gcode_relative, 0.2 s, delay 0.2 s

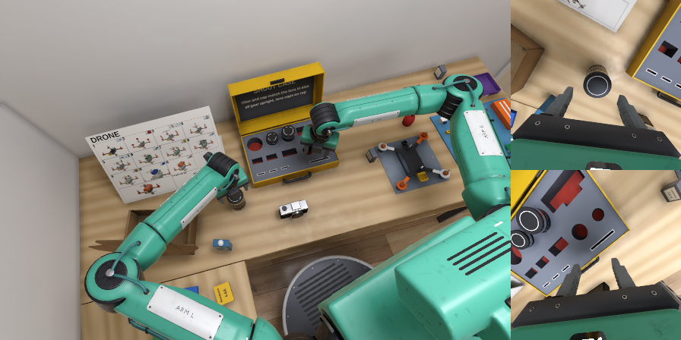R 542 -127 148, 1 0 -100, -72 -69 -1, 55. L 560 187 134, 0 0 -100, 0 -100 0, 80. Base. Camera 189 226 1097, 39 -14 -91, -49 -87 -8

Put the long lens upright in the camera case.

T1 G91 G1 X-2.2 Y0.0 Z0.0 A-0.2 B0.0 C0.2 S56.0
T2 G91 G1 X0.0 Y0.3 Z-2.6
